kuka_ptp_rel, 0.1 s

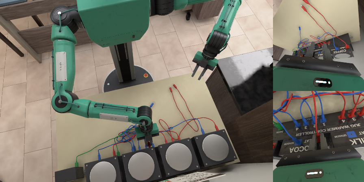R joints 72 13 -87 83 45 -78 74, 693 19 140, 49 -1 -87, 1 100 -1, 12. L joints 116 95 -120 135 89 -58 -7, 429 352 260, 36 -36 -86, 72 69 1, 26. Torso joints 757. Base. Camera 801 -32 1098, -40 5 -91, 23 97 -4

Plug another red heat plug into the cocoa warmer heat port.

R: GRIP(0.4)
